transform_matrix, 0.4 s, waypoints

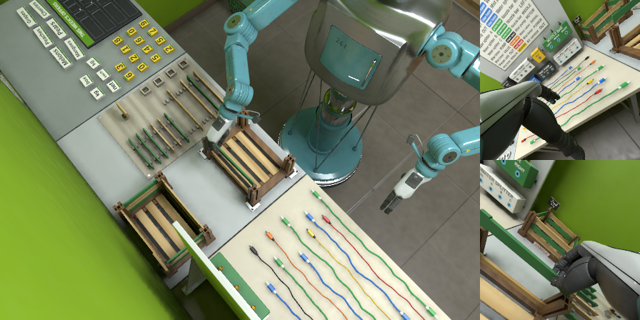R 624 -167 165, 9 3 -100, 99 -15 9, 1, tips 15 40 124, 24 56 125, 7 56 125. L 407 389 219, 0 0 -100, -100 0 0, 96, tips 15 12 123, 21 -106 124, 4 -106 125. Base. Camera 1031 268 1476, -29 -24 -92, -64 77 0
right matrix: 0.145 0.985 0.092 0.624 0.988 -0.149 0.033 -0.167 0.046 0.086 -0.995 0.165; gripper: 0.001; thumb: 0.015 0.040 0.124; index: 0.024 0.056 0.125; middle: 0.007 0.056 0.125
left matrix: 0.001 -1.000 -0.001 0.407 -1.000 -0.001 0.000 0.389 0.000 0.001 -1.000 0.219; gripper: 0.096; thumb: 0.015 0.012 0.123; index: 0.021 -0.106 0.124; middle: 0.004 -0.106 0.125
base: 0.000 0.000 0.000

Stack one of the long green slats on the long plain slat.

right matrix: 0.146 0.984 0.098 0.621 0.986 -0.152 0.063 -0.167 0.077 0.088 -0.993 0.151; gripper: 0.000; thumb: 0.017 0.054 0.118; index: 0.022 0.049 0.122; middle: 0.006 0.050 0.123
left matrix: 0.000 -1.000 -0.001 0.407 -1.000 0.000 0.000 0.389 0.000 0.001 -1.000 0.219
